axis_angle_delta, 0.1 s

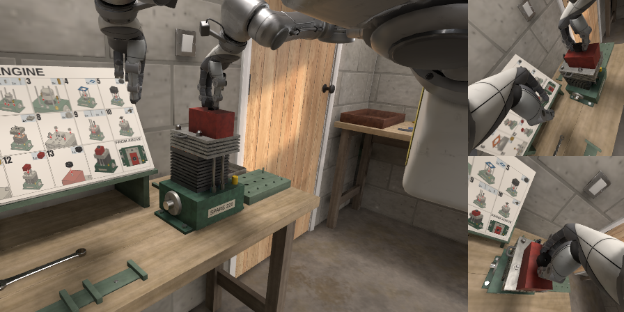R 614 -24 321, 0 1 -100, 95 -32 0, 29, tips 15 28 134, 27 72 136, 6 74 135, -11 45 61. L 595 197 350, 0 -1 -100, -82 58 0, 11, tips 15 -31 134, 17 -70 136, 7 -47 80, -11 -44 71. Base. Camera 42 512 422, 64 -71 -29, -73 -68 6

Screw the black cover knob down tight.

right position: 0.0 -0.2 0.0; rotation: -0.01 0.00 1.00 16.3; gripper: 3.0; thumb: 0.0 -0.1 0.0; index: 0.0 0.0 0.0; middle: 0.0 0.0 0.0; ring: 0.0 0.0 0.1
left position: -0.1 -0.2 0.1; rotation: 0.93 -0.34 -0.11 0.2; gripper: 1.2; thumb: -0.1 0.0 0.0; index: 0.0 0.0 0.0; middle: 0.0 0.0 0.0; ring: 0.0 0.0 0.0
